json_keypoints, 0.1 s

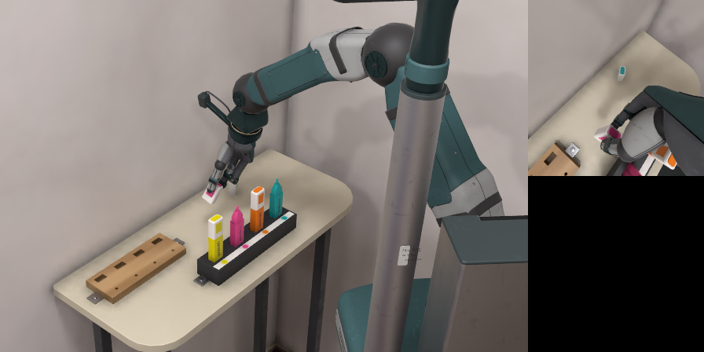R 487 384 114, -29 53 -80, 68 -47 -56, 6, tips 15 32 124, 16 61 126, 6 44 68. Base. Camera -905 455 1083, 82 -10 -56, -10 -99 3
{"arm": {"points": [522.2, 320.1, 209.2, 478.4, 389.6, 120.7, 495.9, 377.6, 106.4], "thumb": [14.9, 31.9, 124.1], "index": [15.9, 61.2, 125.5], "middle": [6.4, 43.8, 68.4]}, "base": [0.0, 0.0, 0.000]}

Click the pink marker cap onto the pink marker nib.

{"arm": {"points": [514.2, 327.8, 228.7, 461.1, 377.0, 132.5, 478.1, 372.4, 122.9], "thumb": [15.2, 35.8, 123.3], "index": [16.4, 57.3, 124.4], "middle": [6.3, 43.7, 68.2]}, "base": [0.1, 0.0, 0.000]}
